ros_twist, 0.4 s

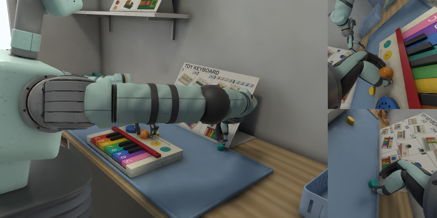R 684 -178 49, 0 0 -100, 49 87 0, 34, tips 13 16 104, 18 62 105, 3 63 105. L 468 11 58, 1 0 -100, -50 86 -1, 38, tips 12 -14 105, 18 -64 106, 3 -64 105. Base. Camera -96 -758 474, 61 72 -32, 77 -64 4

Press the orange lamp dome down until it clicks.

right_twist: {linear: {x: 0.000, y: 0.000, z: 0.000}, angular: {x: 0.00, y: 0.00, z: 0.00}}
right_gripper: {position: 0.033}
right_thumb: {thumb_x: 0.000, thumb_y: 0.000, thumb_z: 0.000}
right_index: {index_x: 0.000, index_y: 0.000, index_z: 0.000}
right_middle: {middle_x: 0.000, middle_y: 0.000, middle_z: 0.000}
left_twist: {linear: {x: -0.001, y: 0.001, z: 0.041}, angular: {x: 0.00, y: 0.00, z: 0.00}}
left_gripper: {position: 0.038}
left_thumb: {thumb_x: 0.000, thumb_y: 0.000, thumb_z: 0.000}
left_index: {index_x: 0.000, index_y: 0.000, index_z: 0.000}
left_middle: {middle_x: 0.000, middle_y: 0.000, middle_z: 0.000}
cmd_vel: {linear: {x: 0.000, y: 0.000}, angular: {z: 0.000}}
